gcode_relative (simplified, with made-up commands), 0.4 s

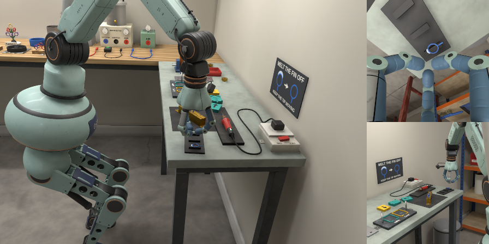R 380 -381 56, 2 0 -100, 30 -95 1, 12, tips 0 -14 132, 13 7 133, -12 7 133. Base. Camera 243 -1091 462, 13 88 -46, 99 -12 6

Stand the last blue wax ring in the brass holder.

G91 G1 X0.0 Y2.6 Z-28.2 A-0.1 B-0.1 C-5.9 S12.5
